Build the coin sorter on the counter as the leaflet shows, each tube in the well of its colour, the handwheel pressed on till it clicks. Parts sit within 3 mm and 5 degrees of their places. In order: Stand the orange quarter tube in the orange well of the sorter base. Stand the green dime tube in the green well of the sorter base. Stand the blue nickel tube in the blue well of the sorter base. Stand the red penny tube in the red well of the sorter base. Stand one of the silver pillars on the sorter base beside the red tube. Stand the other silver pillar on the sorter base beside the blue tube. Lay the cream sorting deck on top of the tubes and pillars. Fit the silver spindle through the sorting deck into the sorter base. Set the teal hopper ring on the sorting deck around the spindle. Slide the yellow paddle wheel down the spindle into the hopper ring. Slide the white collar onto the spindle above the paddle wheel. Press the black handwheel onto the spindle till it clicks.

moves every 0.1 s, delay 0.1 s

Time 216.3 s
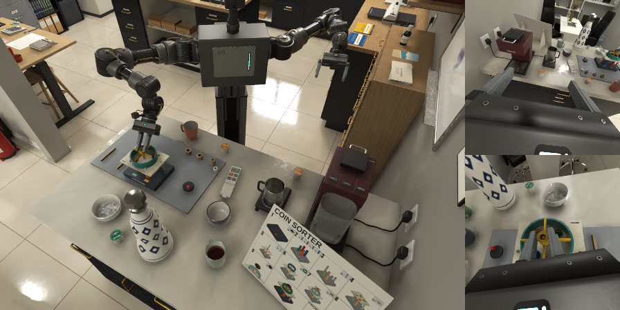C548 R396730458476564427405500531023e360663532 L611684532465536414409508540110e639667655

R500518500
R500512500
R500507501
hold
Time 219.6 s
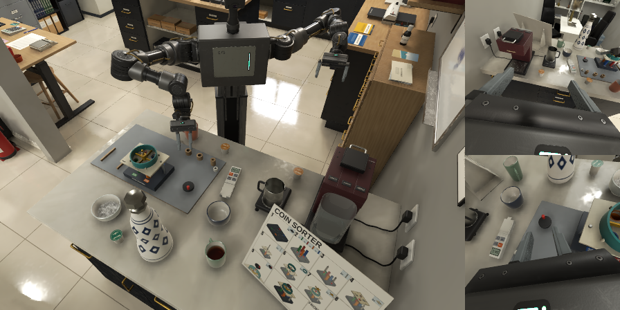C548 R447731461508568427401500489039e386657510 L611684532465536414409508540110e639667655

R547537503501488500500
R546538504501488500500
R542538504501489500500
R535536503501492500500e518533491
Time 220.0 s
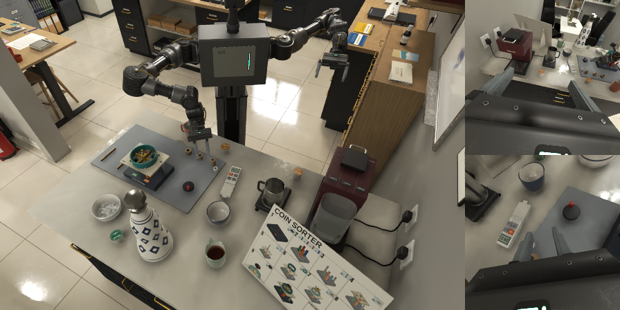C548 R467746462519570431404500473039e397670502 L611684532465536414409508540110e639667655

R526532502500494500500e513527493
R514524501500496500500e506520498
R505516501
R500507500
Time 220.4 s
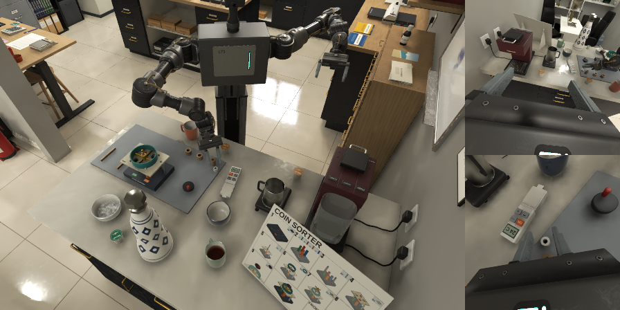C548 R478759463525571434407499464039e403681499 L611684532465536414409508540110e639667655

hold
hold
R499500500
hold
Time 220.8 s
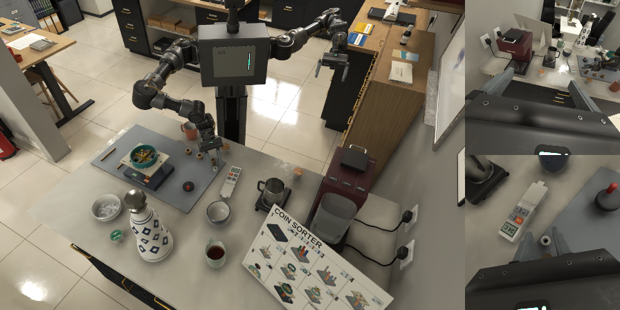C548 R478761463525571434407500464039e403683499 L611684532465536414409508540110e639667655

hold
R499505500
R499510500
R499515500
R499516500
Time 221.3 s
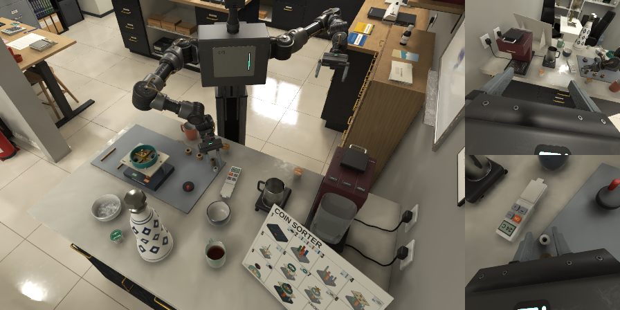C548 R478763463525571434407500464039e402685499 L611684532465536414409508540110e639667655

R500514500
R500509500
hold
hold
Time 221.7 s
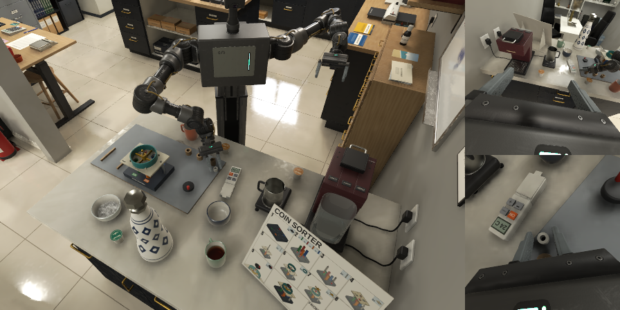C548 R478768463525571434407500464039e402689500 L611684532465536414409508540110e639667655

hold
R500500500500500500462
hold
hold
hold
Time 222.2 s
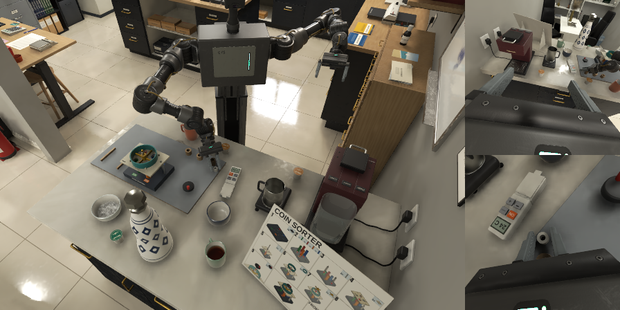C548 R478768463525571434407500464023e401690500 L611684532465536414409508540110e639667655

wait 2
R500499500
R500494500
R498488500
R488481499500501500500
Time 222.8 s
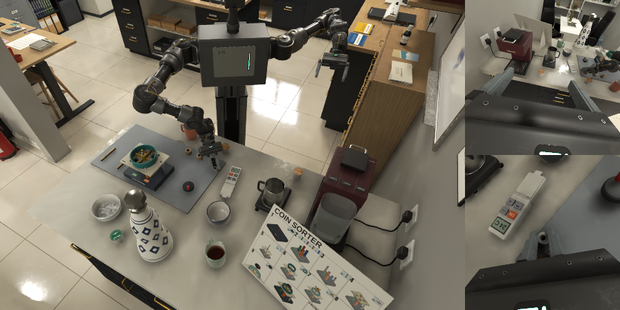C548 R478768463525571434407500464021e401689500 L611684532465536414409508540110e639667655

R477476499500503500500
R465471498500505500500e475474510
R457468497500506500500e469471514
R452468497500506500500e463472520
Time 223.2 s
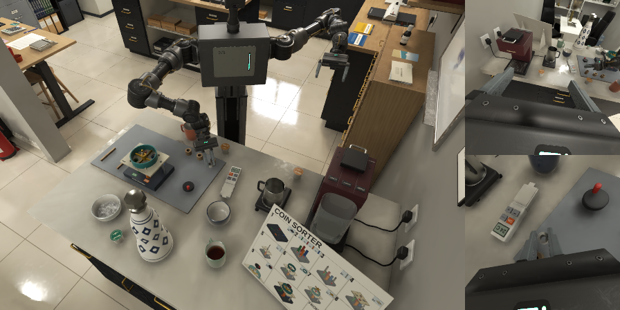C548 R470759463523571433406500467021e395682502 L611684532465536414409508540110e639667655

R451469497500506500500e461475524
R451469496500506500500
R451469496501506500500
R450470497500506500500
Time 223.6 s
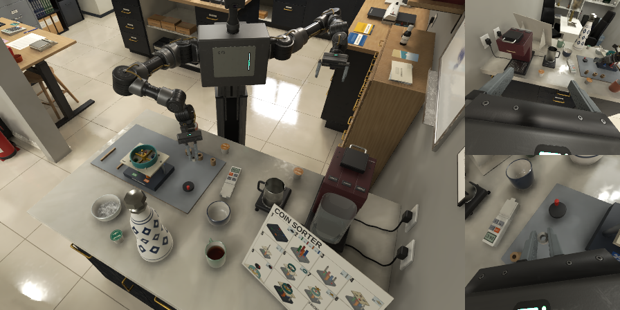C548 R451746461518571431403500475021e380672511 L611684532465536414409508540110e639667655

R450471497500506501500
R450472497500507501500
R449472496500507500500e471488535
R448473496500507500500
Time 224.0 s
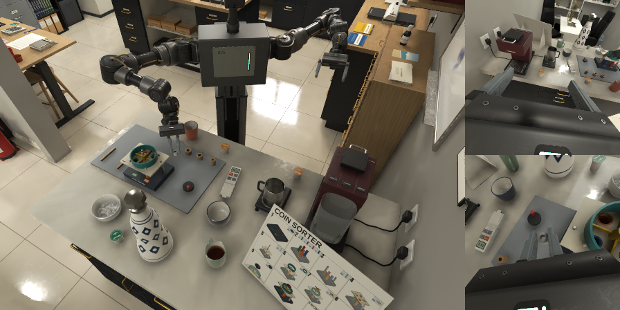C548 R431734460512571430401500483021e365666525 L610684532465536414409508540110e639667655

R448474496500506500500
R450477497500506500500
R452482497500506500500
R460489497500506500500
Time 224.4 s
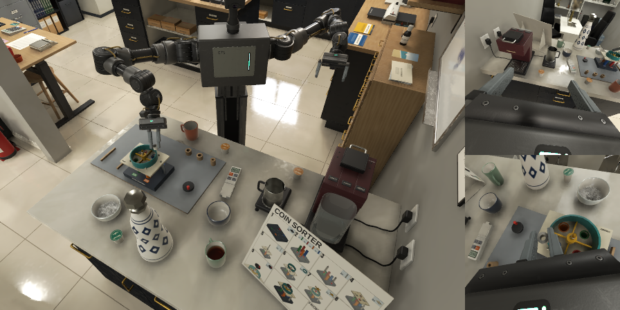C548 R411724459506571430400500492021e355665539 L611684532465536414409508540110e639668655

R469497498500504500500
R482504499500503501500
R492508500
R499507500
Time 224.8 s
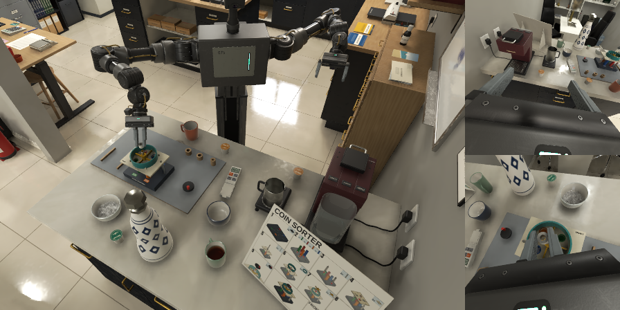C548 R397722458502571429400500498021e350667547 L610684532465536414409508540110e639668655

hold
hold
R500499500
hold
R500501500
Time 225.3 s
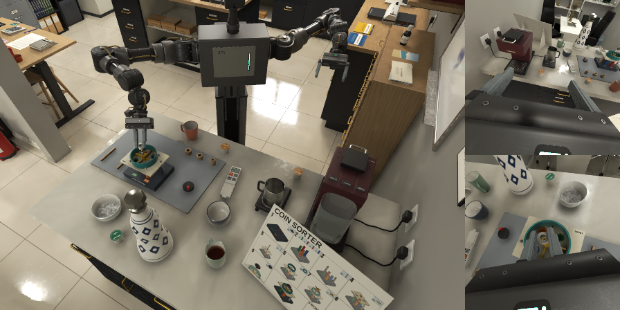C548 R397724458501571429400499498021e350668547 L611684532465536414409508540110e639668655

R500503500
R500505500
R500506500
R500507500
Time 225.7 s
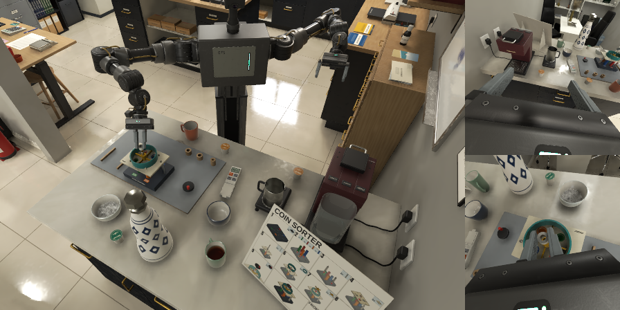C548 R397725458501571429400499498021e350668547 L611684532465536414409508540110e639668655

R500507500
R500506500
R500505500
R500506500
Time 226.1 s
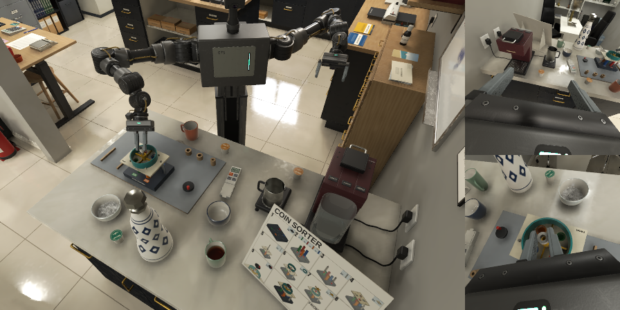C548 R397728458501571429400499498021e350669547 L611684532465536414409508540110e639668655

R500506500
R500506500e500500500
R500506500e500499500
R500506500
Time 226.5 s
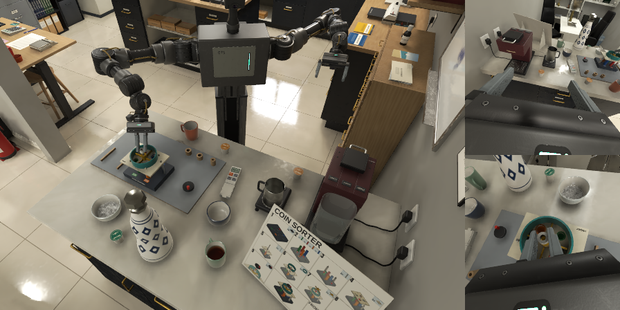C548 R397730458501571429400499498021e350670547 L611684532465536414409508540110e639668655

R500506500
R500506500
R500506500
R500506500
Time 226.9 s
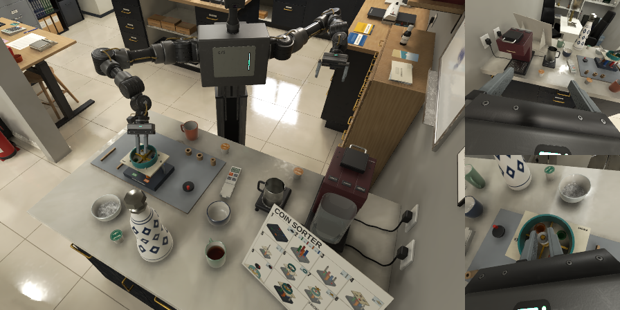C548 R397732458501571430400499498021e350671546 L611684532465536414409508540110e639667655

R500506500
hold
hold
hold
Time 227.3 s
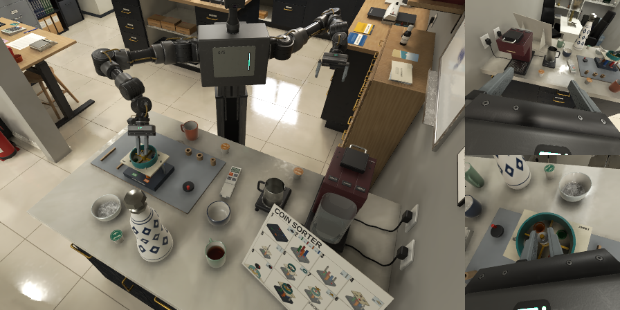C548 R397734458501571429400499498021e350672546 L611684532465536414409508540110e639667655

hold
R500501500500500500515
hold
hold
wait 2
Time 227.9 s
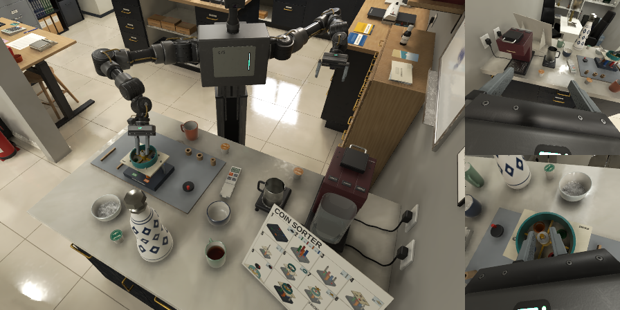C548 R397734458501571429400499498036e350672546 L611684532465536414409508540110e639667655

R500499500
hold
hold
hold
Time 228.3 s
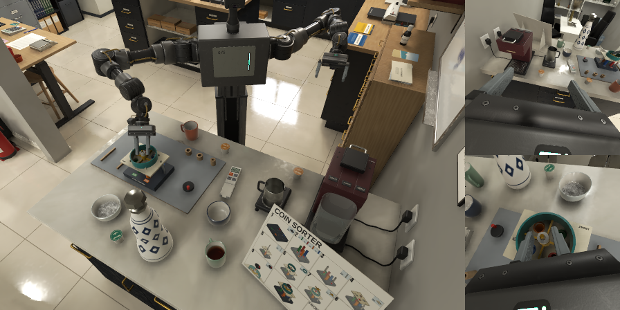C548 R397734458501571429400499498036e350672546 L611684532465536414409508540110e639667655

R500493500500500500534
R502484499501501500500
R509475496504503500500
R518471492508507500500
R530479486514512499500e544460447
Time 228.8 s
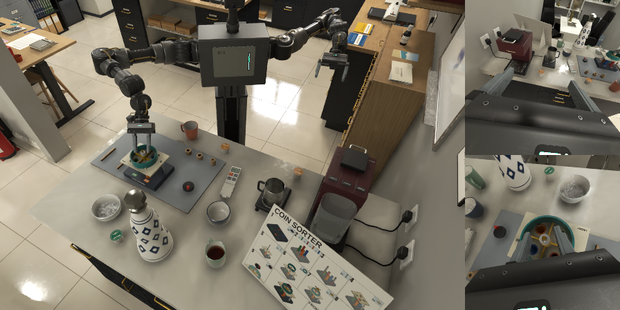C548 R398729458500572431400500500053e351669544 L610684532465536414409508540110e639667655

R540493482519517498500e561458436
R546508480522519497500e573462435
R546518480521519496500e575475443
R545525482520519495500e575486451
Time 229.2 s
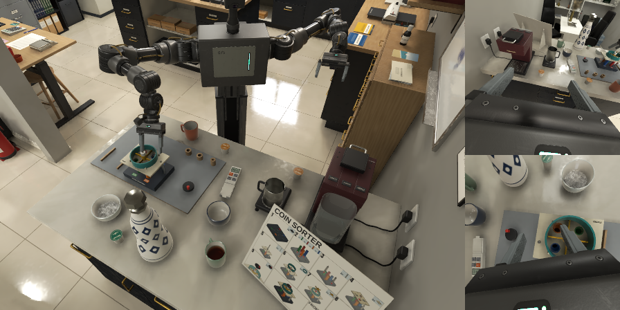C548 R412725451491586450402501519070e372654522 L611684532466536414409508540110e639667655

R543529484519518494500e570502458
R542531483517517493500e564515464
R541535483516516492500e560526469
R540538484515515491500
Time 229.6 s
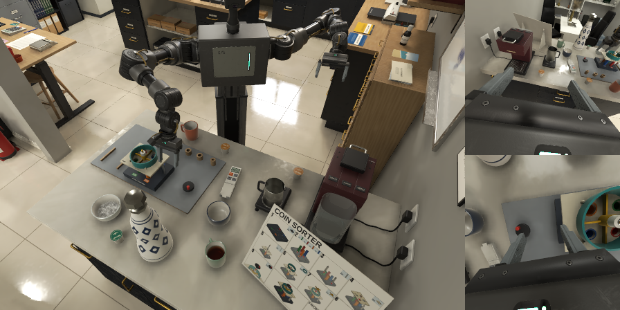C548 R430736444489597477410500543070e400653504 L611684532466536413409508540110e639668655

R536537486513514492500
R528534489509511493500
R520530492506508495500
R510522495503504497500
